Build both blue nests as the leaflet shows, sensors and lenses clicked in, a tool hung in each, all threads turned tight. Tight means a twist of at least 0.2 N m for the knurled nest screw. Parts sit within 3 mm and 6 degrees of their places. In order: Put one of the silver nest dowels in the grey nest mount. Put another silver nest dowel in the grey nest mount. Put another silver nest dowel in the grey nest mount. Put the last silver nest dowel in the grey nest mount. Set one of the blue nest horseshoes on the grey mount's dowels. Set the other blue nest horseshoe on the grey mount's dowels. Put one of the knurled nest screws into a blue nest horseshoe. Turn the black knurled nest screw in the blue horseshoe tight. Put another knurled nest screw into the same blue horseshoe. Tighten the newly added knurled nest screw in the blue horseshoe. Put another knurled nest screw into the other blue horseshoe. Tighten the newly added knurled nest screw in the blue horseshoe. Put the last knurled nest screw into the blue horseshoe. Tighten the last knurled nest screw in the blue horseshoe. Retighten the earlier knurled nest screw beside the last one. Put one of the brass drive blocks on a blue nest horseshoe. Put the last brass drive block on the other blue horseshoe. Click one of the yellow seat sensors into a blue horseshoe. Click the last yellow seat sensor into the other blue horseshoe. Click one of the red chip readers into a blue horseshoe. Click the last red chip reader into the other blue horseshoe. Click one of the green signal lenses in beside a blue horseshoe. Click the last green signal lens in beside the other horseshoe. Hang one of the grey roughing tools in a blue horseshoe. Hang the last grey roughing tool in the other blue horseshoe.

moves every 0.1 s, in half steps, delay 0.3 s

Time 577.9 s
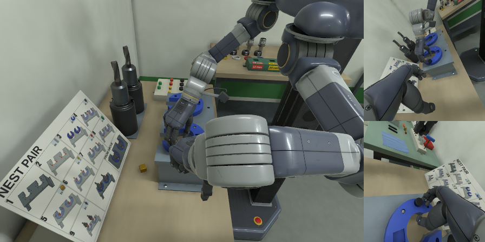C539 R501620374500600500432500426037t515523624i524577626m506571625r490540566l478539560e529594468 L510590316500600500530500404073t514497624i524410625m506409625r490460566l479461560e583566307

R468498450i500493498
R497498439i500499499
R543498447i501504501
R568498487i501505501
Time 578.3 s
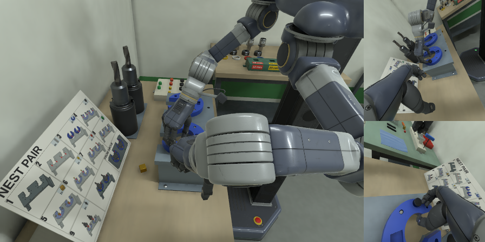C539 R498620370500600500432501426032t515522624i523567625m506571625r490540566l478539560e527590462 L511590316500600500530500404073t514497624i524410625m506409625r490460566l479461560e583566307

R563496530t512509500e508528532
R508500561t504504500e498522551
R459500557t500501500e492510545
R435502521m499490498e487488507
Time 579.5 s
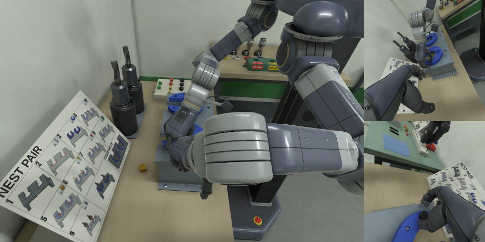C539 R506620364500600500433500426035t513521624i524571625m506571625r490540566l478539560e529592461 L511590316500600500530500404073t514497624i524410625m506409625r490460566l479461560e583566307

R444504477m499492498
R496496443m500498500
R546496444m500501500e506482456
R569496486e508508494
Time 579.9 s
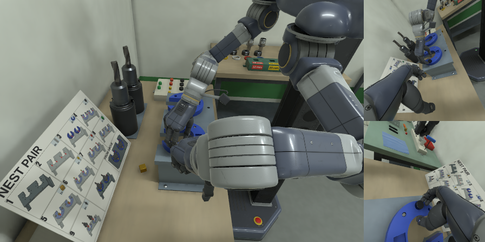C539 R498620370500600500433500426034t516523624i524572625m506571625r490540566l478539560e528590463 L510590316500600500530500404073t514497624i524410625m506409625r490460566l479461560e583566307

R564496529t512508500m500501500e509528531
R508500561t504504500e499526550
R459500560t500501500
R435502521m499491498
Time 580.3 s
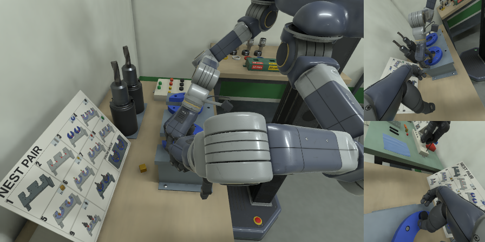C539 R506620364500600500433500426036t514521624i524571625m506571625r490540566l478539560e529591461 L511590316500600500530500404073t514497624i524410625m506409625r490460566l479461560e583566307

R443502476m499492498
R496498443m500498500
R546498444m500500501
R569496486
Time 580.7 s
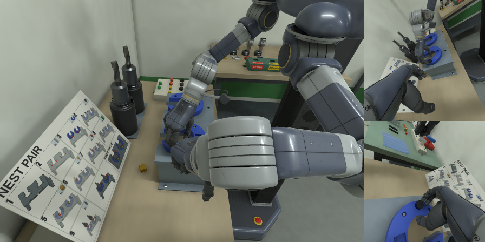C539 R498620370500600500433500426034t515523624i524572625m506572625r490540566l478539560e527590463 L510590316500600500530500404073t514497624i524410625m506409625r490460566l479461560e583566307

R564496529t513507500m500501500
R508500561t505504500e498524551
R459500560t501501500e490508548
R435502521t499500500m498491498e487484507
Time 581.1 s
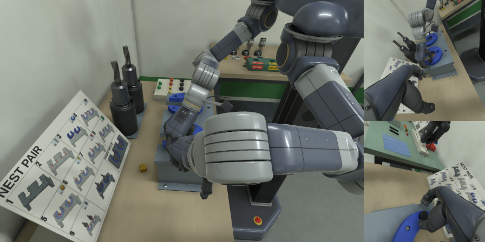C539 R506620364500600500433500426035t513521624i524571625m506571626r490540566l478539560e529592461 L511590316500600500530500404073t514497624i524410625m506409625r490460566l479461560e583566307

R442502477m499491498e488468466
R496498443m500498500e498470445
R541498440
R543496458
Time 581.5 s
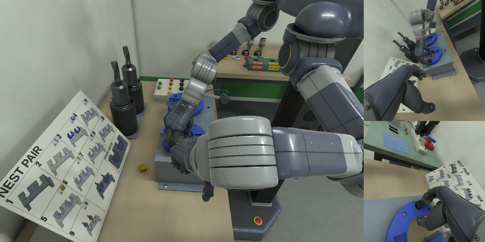C539 R498620370500600500433500426035t516523624i524572625m506572625r490540566l478539560e527590463 L510590316500600500530500404073t514497624i524410625m506409625r490460566l479461560e583566307

Rt513508501m500501500
Rt508510500
Rt502503500
Rt499500500
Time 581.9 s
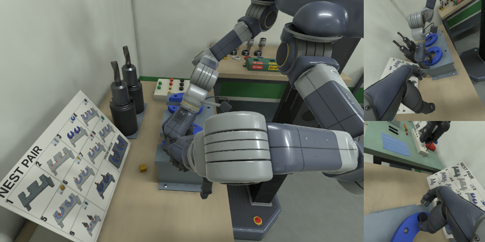C539 R503620361500600500433500426038t513518624i524571625m506571625r490540566l478539560e528587456 L511590316500600500529500404073t514497624i524410625m506409625r490460566l479461560e583566307

hold
hold
R503500503
hold
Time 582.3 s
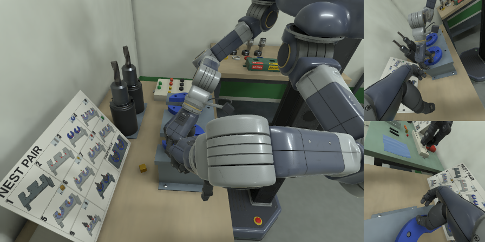C539 R503620360500600500432500426033t516523625i524571625m506571625r490540566l478539560e528587456 L510590316500600500530500404073t514497624i524410625m506409625r490460566l479461560e583566307

hold
hold
R527498529
R543498556t499500500
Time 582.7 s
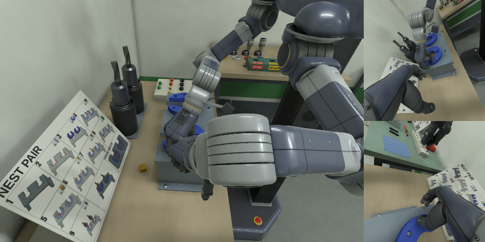C539 R503620360500600500432500426034t516522625i524571625m506571625r490540566l478539560e528588456 L511590316500600500530500404073t514497624i524410625m506409625r490460566l479461560e583566307

R508498566
R461498557
R439502517m499489498
R444502474m500492499
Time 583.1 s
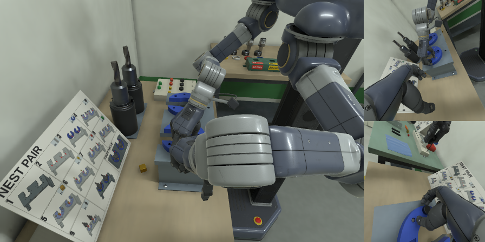C539 R507619369500600499433499426039t515522625i524571625m507581627r490540566l478539560e529593464 L511590316500600500530500404073t514497624i524410625m506409625r490460566l479461560e583566307

R496498443m500498500
R544498445m500501500e505480455
R568496487
R563496530t512507500
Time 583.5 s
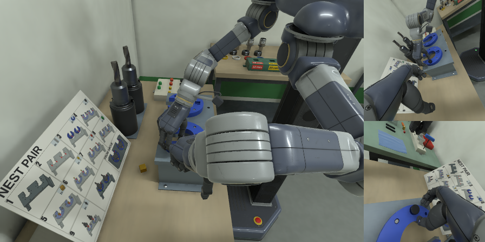C539 R497620367501600500432501426034t515522625i524571625m506570625r490540566l478539560e527590463 L510590317500600500530500404073t514497624i524410625m506409625r490460566l479461560e583566307

R510500559t504504500
R460500559t501501500
R437502520t499500500m498489498
R443502476m499492498
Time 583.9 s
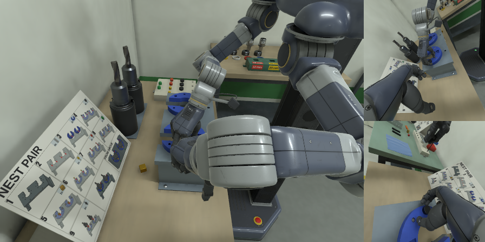C539 R508620367500600500433500426037t515522624i524571625m507578626r490540566l478539560e529591461 L511590316500600500530500405073t514497624i524410625m506409625r490460566l479461560e583566307

R496496443m500498500
R544496445m500501500
R568498487e508508494
R566496530t512507500m500501500
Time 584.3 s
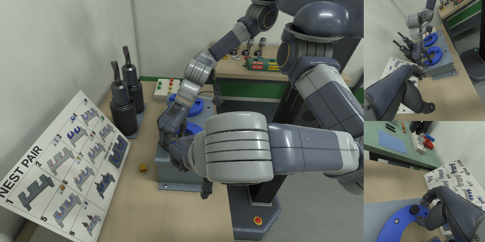C539 R497620367501600500432501426033t515523624i524571625m506570625r490540566l478539560e527590463 L510590317500600500529500404073t514497624i524410625m506409625r490460566l479461560e583566307

R510498559t505504500
R460500559t501501500m500498500
R435502521t499500500m499489498
R437502478m499490498
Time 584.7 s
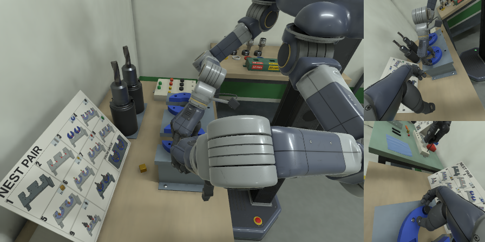C539 R507619368500600499433499426039t516523624i524571625m508581627r490540566l478539560e529593464 L511590315500600500530501405073t514497624i524410625m506409625r490460566l479461560e583566307

R495498445m500498500
R546498444
R569496486m500502500e510508493
R566494530t512506501m500501500e506526531
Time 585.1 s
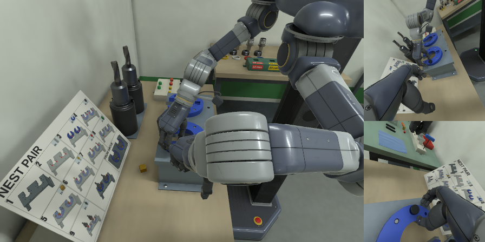C539 R497620366501600501432501426034t512521624i524571625m506570625r490540566l478539560e527589460 L510590317500600500529500404073t514497624i524410625m506409625r490460566l479461560e583566307

R508500561e499524550
R459500557t501501500
R435502521t499500500m498489498
R435504481m499488498
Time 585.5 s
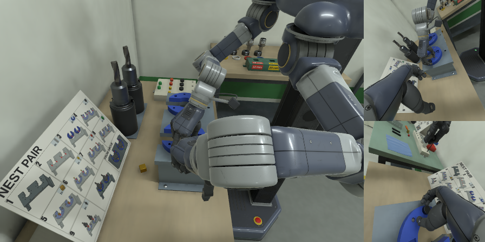C539 R507619368500600499433499426039t516522625i524571625m508581627r490540566l478539560e529592464 L511590315500600501530501405073t514497624i524410625m506409625r490460566l479461560e583566307

R493498446m500497500
R544496445m500501500
R569496486
R564496529t511506500
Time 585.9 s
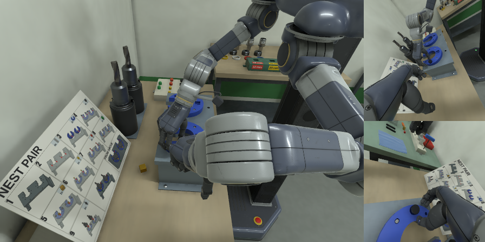C539 R497620366501600501432501426034t512521625i524571625m506569625r490540566l478539560e527588460 L510590317500600500529500404073t514497624i524410625m506409625r490460566l479461560e583566307

R507500559e498522551
R463500559t501501500e489508545
R462502522m499489498e492494509
R477502486m499487497e495482473
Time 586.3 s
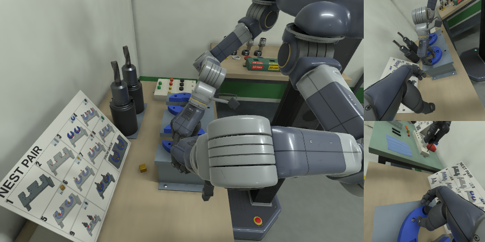C539 R507619368500600499433499426039t516523624i524571625m508581627r490540566l478539560e529592464 L511590315500600501530501405073t514497624i524410625m506409625r490460566l479461560e583566307

R500498475i497493499m500496499
Rm500501501
Ri500499500m500502501
Ri501501501
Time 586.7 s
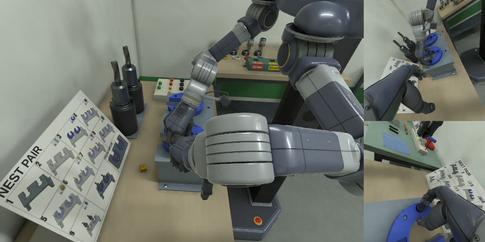C539 R502620368500600500433500426033t516522625i524572625m506569624r490540566l478539560e528591464 L510590316500600500530500404073t514497624i524410625m506409625r490460566l479461560e583566307

Ri501501500
hold
R501500501
R500500500
hold
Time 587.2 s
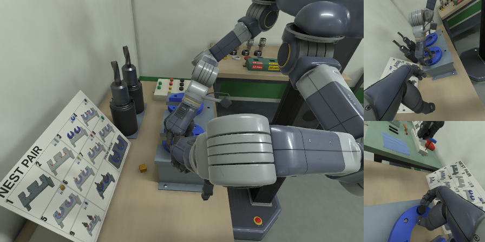C539 R502620367500600500432500426034t516523625i524571626m506571625r490540566l478539560e528590462 L511590316500600500530500404073t514497624i524410625m506409625r490460566l479461560e583566307

hold
hold
R503498500t500505500i500496500m500496500
R503498497m500495500
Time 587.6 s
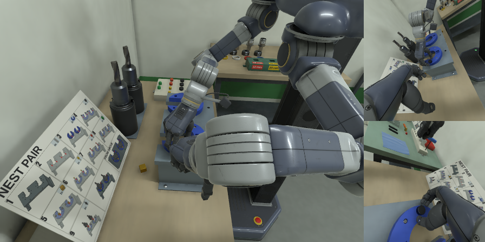C539 R502620367500600500432500426034t516523625i524571625m506571625r490540566l478539560e528590462 L510590316500600500530500404073t514497624i524410625m506409625r490460566l479461560e583566307

Rt499506500i500496500m500495500
Rt499500500i500496500m500495500
Ri500496500m500495500
Ri500496500m500495500
Ri500495500m500495500
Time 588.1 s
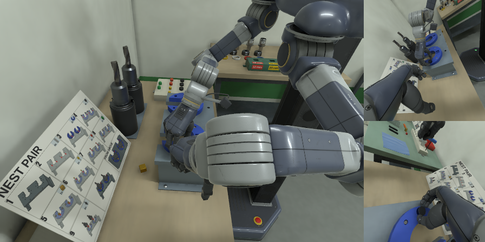C539 R502620366500600500432500426026t515526625i524567625m506566625r490540566l478539560e528590462 L511590316500600500530500404073t514497624i524410625m506409625r490460566l479461560e583566307

Ri500495500m500497500
R503500503500504500500i500495500m500500499
R503500503500510500500t501503499i500499500m500498499
R503500503500516500500t502518496i498494498m500492497r500500499l501501499
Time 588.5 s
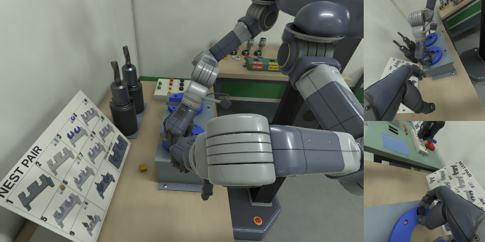C539 R502620366500600500432500426022t515525625i524561625m506561626r490540566l478539560e528590462 L510590316500600500530500404073t514497624i524410625m506409625r490460566l479461560e583566307

R503500503499520501500t503529491i497489495m499486494r500500497l501500497
R503498503499520501500t503530490i497487495m499485493
R501498501500520500500t505530489i498486495m499484493r500500497l501500497
R501498501500518500500t506533487i498484494m499482491r500500497l501501497
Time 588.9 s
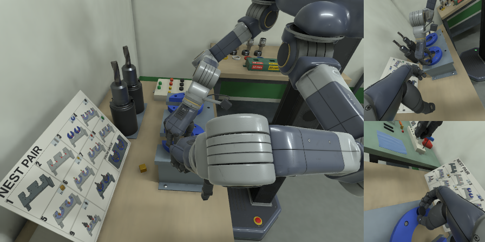C539 R502620366500600500427500431020t514526624i524560626m506561626r490540566l479539560e528590461 L510590316500600500530500404073t514497624i524410625m506409625r490460566l479461560e583566307

R501498501500512500500t508536484i497483493m499480490
R501498501500506500500t508538483i496483492m500480489r500500497l500500498
Rm502482490r500501497l500500498
Rt509537483i496481491m505485492l500500498
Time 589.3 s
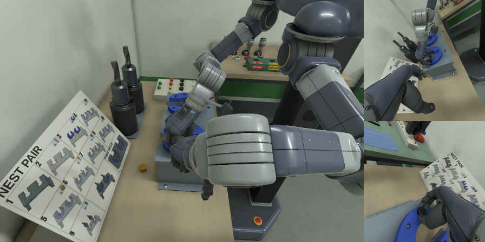C539 R502620366500600500417500444016t512528624i525558625m504560625r490540561l479540555e530590458 L510590316500600500530500404073t514497624i524410625m506409625r490460566l479461560e583566307

hold
Rr500501498l500501498
R506498494499502501500
R507498493500504500500
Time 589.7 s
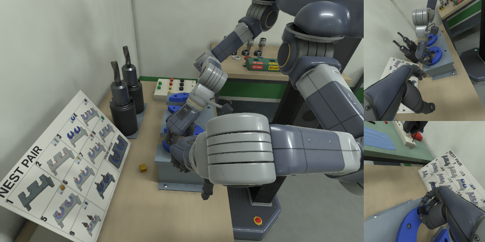C539 R502620367500600500416500445015t514529624i527559625m503557625r490541558l479540553e530590458 L511590316500600500530500404073t514497624i524410625m506409625r490460566l479461560e583566307

R507498493499508499500t503537483i491479490r499501499l500501499
R507498493497510500500
R508498491497510500500
R508498491497512500500i500478491m498486492r500501499
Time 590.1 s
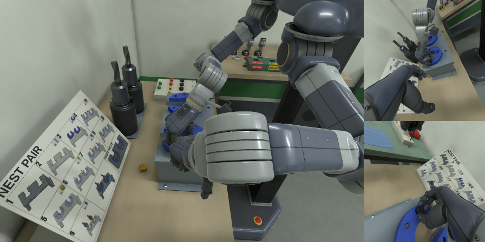C539 R501620368500600501415500448015t516529624i528560625m507558625r490542557l478541551e530590457 L510590316500600500529500404073t514497624i524410625m506409625r490460566l479461560e583566307

R510498493497512500500
R508498494499512499500
R507498493499512499500
R507498493497512500500
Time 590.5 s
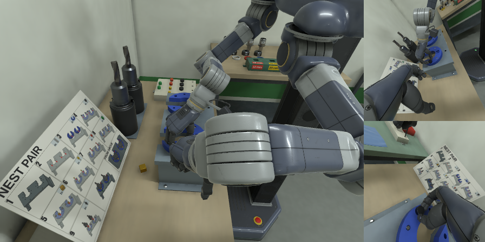C539 R501620367499600501410500457017t514528624i519561625m507557625r490543556l478542551e531589455 L510590316500600500530500404073t514497624i524410625m506409625r490460566l479461560e583566307

R508498494497512500500
R508498494499512499500
R507498493499512499500m498484492
R506498494499512499500
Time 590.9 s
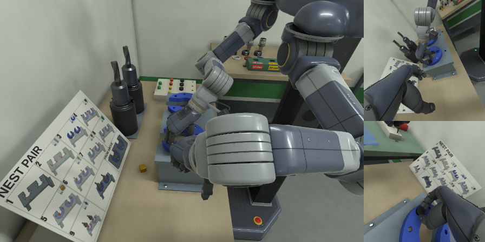C539 R501620367499600501406500466017t511528624i519561625m507558625r490543556l478542551e532589452 L510590316500600500530500404073t514497624i524410625m506409625r490460566l479461560e583566307

R507498496499512499500
R506498497499512501500t512537484
R506498497500512500500
R506498497499512499500
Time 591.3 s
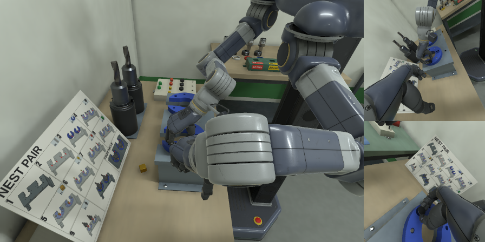C539 R502620367500600501403500476016t509529623i519561625m504558625r490543556l478542551e533588450 L511590316500600500530500404073t514497624i524410625m506409625r490460566l479461560e583566307

R506498497499512499500e500488486
R506498497500514500500t515537484
R506498497500514500500
R506498497500512500500
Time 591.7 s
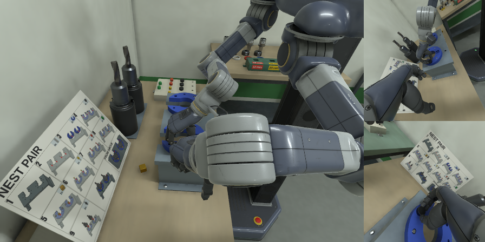C539 R502620367500600500401500485016t508529623i519561625m504558625r490543556l478542551e533587448 L510590316500600500530500404073t514497624i524410625m506409625r490460566l479461560e583566307

R506498497499514499500
R506498497499514499500
R506498497500512500500
R506498497500512500500t516537483i501478490
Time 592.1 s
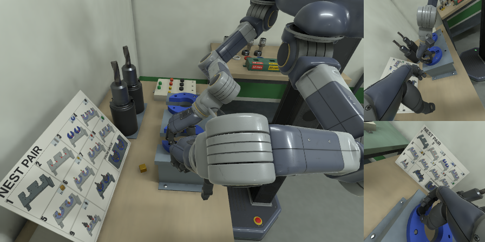C539 R502620367500600501400500495016t508529623i519561625m504558625r490543556l478542551e534585445 L510590316500600500530500404073t514497624i524410625m506409625r490460566l479461560e583566307

R504498496499512499500
R506496494497508500500
Rt515536483i491483492m501488493
hold
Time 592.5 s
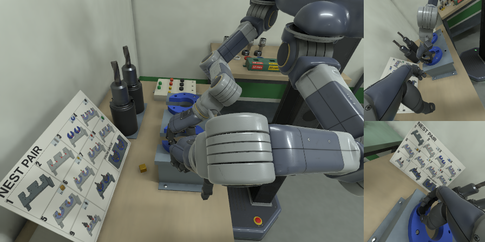C539 R502620368500600501400500506013t509529623i527559625m504555624r490543556l478542551e535584443 L510590316500600500530500404073t514497624i524410625m506409625r490460566l479461560e583566307

Rt516536483i490483492m501487493
Rt517535484i492479491
Rt513527490i493483493m500489494
R503496489t504510497i497494498m499496498
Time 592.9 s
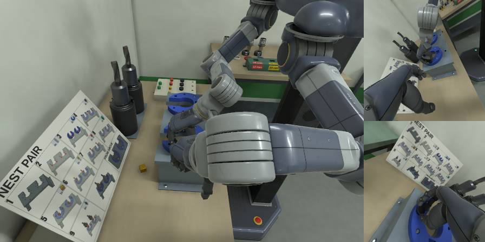C539 R502620368500600501400500508013t510531623i528559625m505557625r490543556l478542551e535584442 L511590316500600500530500404073t514497624i524410625m506409625r490460566l479461560e583566307

Rt499500500i498502500m499501500
Rt500499500i501502500m500503501
Rt501498500i501504500m500504500
Rt502497499i501505500m500503499
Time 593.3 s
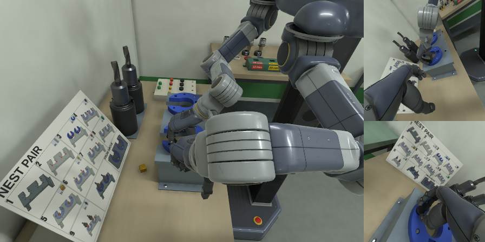C539 R502620368500600501400500508014t509530623i527560625m504556624r490543556l478542551e535584442 L510590316500600500530500404073t514497624i524410625m506409625r490460566l479461560e583566307

Rt505490500i499512500m501513499r500498504l500499504
Rt507487500i499512500m501517499r500499503l500499503
Rt505492501i497510500m502515499r500498507l501498506
Rt503498501i496505500m501505500r500499504l500500503
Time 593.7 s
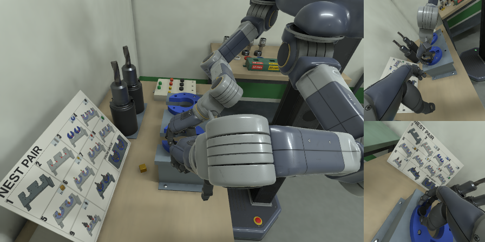C539 R502620366500600500400500508024t509525623i529564625m504563625r490543556l478542551e536584442 L510590316500600500530500404073t514497624i524410625m506409625r490460566l479461560e583566307

Rm501499501l500500503
Rr500500502l500500502
Rr500500502
Rr500500502
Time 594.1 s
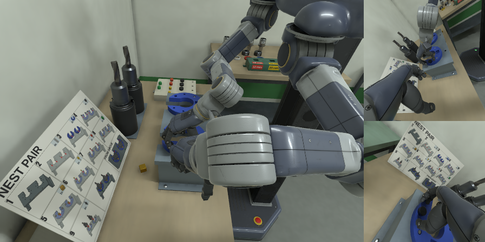C539 R502620366500600500400500508046t515516624i525576625m506578624r490540562l478540556e536584442 L511590316500600500530500404073t514497624i524410625m506409625r490460566l479461560e583566307

Rr500500502l501500501
Rr500500502
hold
Rl500499501
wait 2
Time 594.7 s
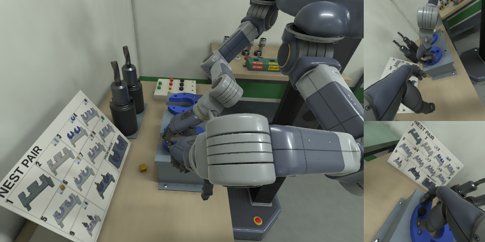C539 R502620366500600500400500508045t515517624i524576625m506576625r490540566l478539560e536584442 L510590316500600500530500404073t514497624i524410625m506409625r490460566l479461560e583566307

R503498503
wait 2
R503500503500492500500
R503500503500480500500
R503498503500462500500
R503496503500446500500
R503498503500436500500
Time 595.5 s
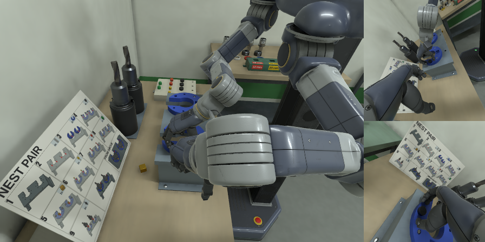C539 R502620366500600500400500500045t515517624i524576625m506576625r490540566l478539560e535585444 L510590316500600500530500404073t514497624i524410625m506409625r490460566l479461560e583566307

R500498503500430500500e477514556
R503498503500432500500
R503498503499440499500
R503500503499458499500
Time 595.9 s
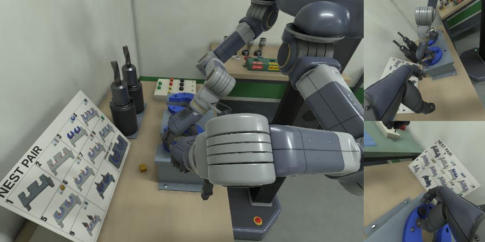C539 R502620366500600501411500455045t515517624i524576625m506576625r490540566l478539560e530589455 L510590316500600500530500404073t514497624i524410625m506409625r490460566l479461560e583566307

R501498501499474501500
R501498501499486501500
hold
hold
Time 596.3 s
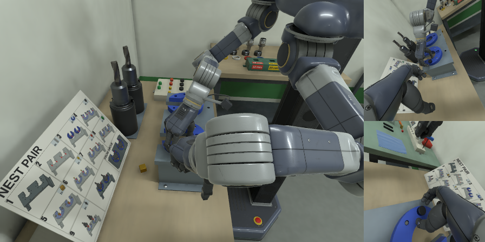C539 R502620366500600500431500427045t515517624i524576625m506576625r490540566l478539560e528591461 L510590316500600500530500404073t514497624i524410625m506409625r490460566l479461560e583566307

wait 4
Rt500505500i500496501m500495500
hold
Ri500496500m500495500
Rt500504500i500494500m500495500
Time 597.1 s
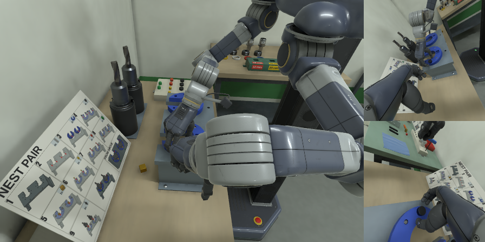C539 R502620367500600500433500426043t515518624i524576625m506576625r490540566l478539560e528591462 L510590316500600500530500404073t514497624i524410625m506409625r490460566l479461560e583566307

R504498501i500494500m500495500
Rt500504500i500495500m500495500
Rt500504500i500494500m500495500
Rt500504500i500494500m500495500
